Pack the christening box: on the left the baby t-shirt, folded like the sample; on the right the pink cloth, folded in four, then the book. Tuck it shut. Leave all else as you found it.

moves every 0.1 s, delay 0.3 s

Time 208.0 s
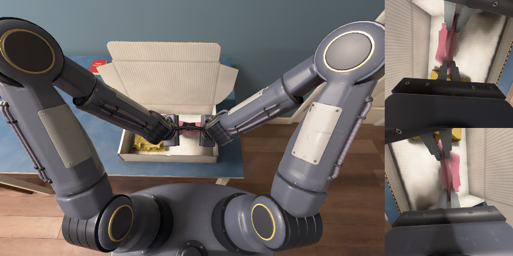C560 R507665341479587545507455589008e565551313 L486665341522587544503544410007e433547309 E500560

R501507493495500500500 L500507493495501500500
R500508493495499500500 L500508493495501500500
R500508494495499500500 L500508493495500500500
R500508494495499500500 L499507494495500500500
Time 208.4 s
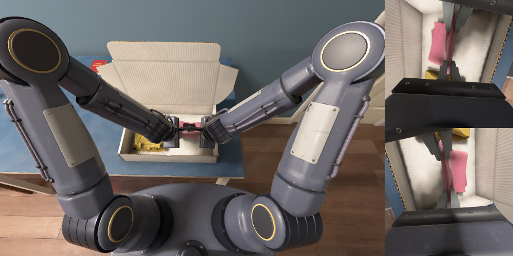C560 R507668338479590538506463593007e565552314 L486668338523590537502537407007e434548310 E500560

R500507494496500500500 L500507494495501500500
R500507494496500500500 L500507495496501501500
R500506495496500500500 L499507495496500501500
R500506496496499500500 L500507495496500500500
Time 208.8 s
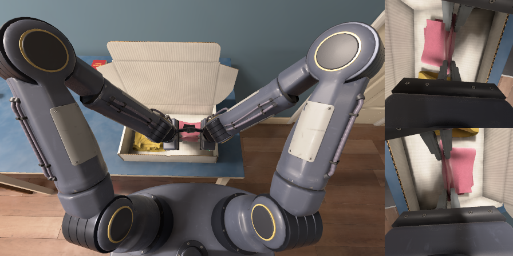C560 R507672335478593531505469595007e564553315 L486672335523593530502531405007e436549311 E500560

R500506496496499500500 L500506496496500500500
R500506496497500500500 L500505496497501500500
R500505496497500500500 L500505496497501500500
R500504497 L500505496497500500500
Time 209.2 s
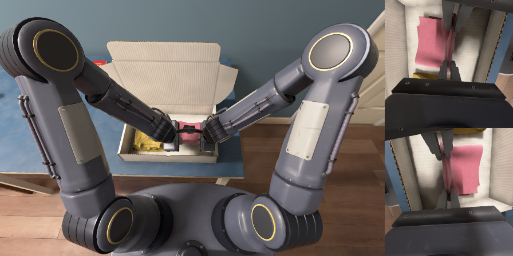C560 R507675334478594525504475597007e563554317 L486675334523594524501525403007e439549312 E500560

hold
R500501498499500500500
hold
hold
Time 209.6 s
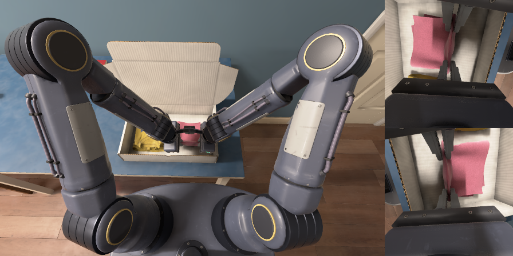C560 R507677333478595522504479598007e562556318 L486677333523595520500520402007e442550313 E500560

hold
hold
L499501498
hold
L500501498
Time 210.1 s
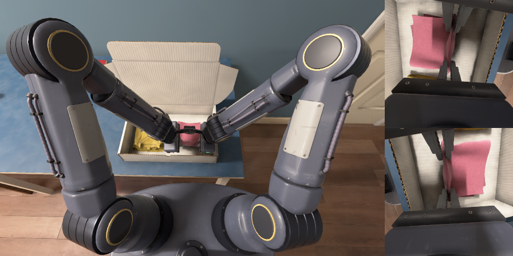C560 R507678332478595521504480598007e562556318 L486677333523595520500520402007e442550313 E500560

hold
hold
hold
R501499498498499500500 L499500497497500500500
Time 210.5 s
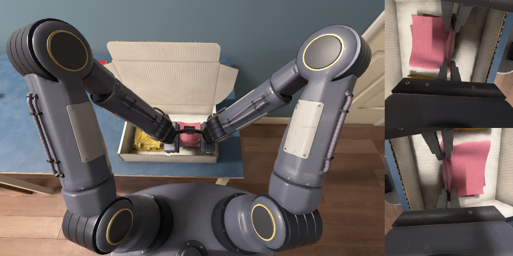C560 R507678332478595521504480598007e562556318 L486678332523595520500520402007e441550314 E500560

R501498497496499500513 L499499497497500500513e514493494
R501498495495500500500e497496496 L500498499497500500500e492502501
R500499495494500500527e499498498 L499499495494500500527e473510508
R499499495493499500500e506502501 L498499492492501500500e468513509
R500498494493499500521 L500499492492502500518e472513507
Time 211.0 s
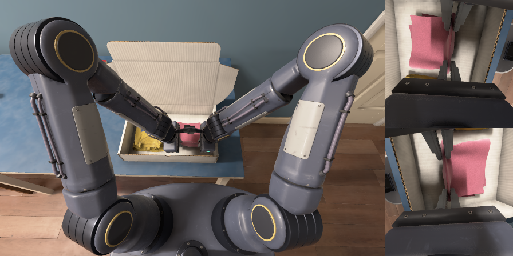C560 R507677332478596518503482598007e562555318 L486677332523596518500518402007e444549312 E500560

R500498493494499500500 L501498493494501500500e478512506
R500497494495499500500 L501497493495501500500e483509504
R499496495496500500500 L500496495495501500500e486507502
R500494495496500500500 L500493496496500500500e486505500
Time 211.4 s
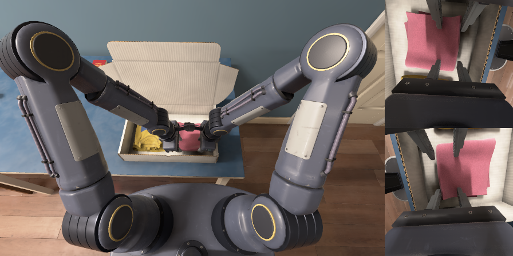C560 R507677330478597508503492600040e564555317 L486677330523597507499508400040e433553315 E500560

R500489496 L500489497498500500500e488500496
R500485498 L500486497
R501482498 L499482498
R503478498 L497478499
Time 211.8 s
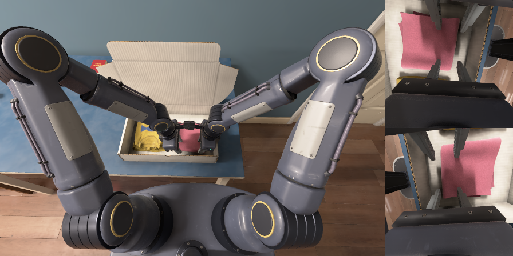C560 R507675328478598501502499600040e569557318 L486675328523597500498501400040e427556315 E500560

R506474500500500501500 L494474500500500499500
R508472501500500502500 L493472502500500498500
R509474501499500503500 L491474502500500498500
R510478502 L490477502500500498500
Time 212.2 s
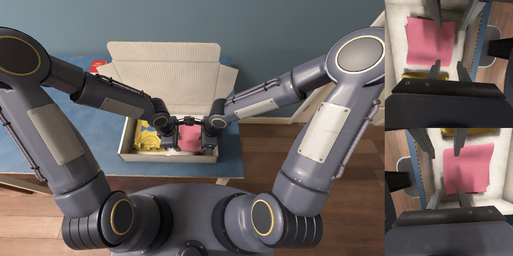C560 R508667327478598501502499600040e573554313 L485668327523597500498500400040e422552310 E500560

R509484502500500501500 L492483502
R506489501 L494490501
R503495500 L497496500
hold
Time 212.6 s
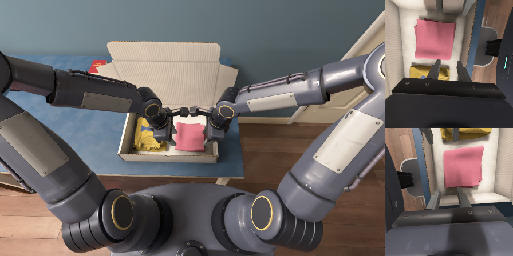C560 R512656328475597500502500600040e582550304 L481656328525597500498500400040e414548300 E500560

hold
hold
hold
L500499499
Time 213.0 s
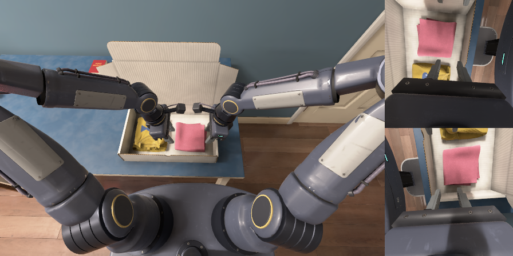C560 R513653329474597501502500600040e584549301 L480654329526597500498500400040e412547298 E500560

L500499500
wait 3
B500502500
B501509500
B503519499
B505529498
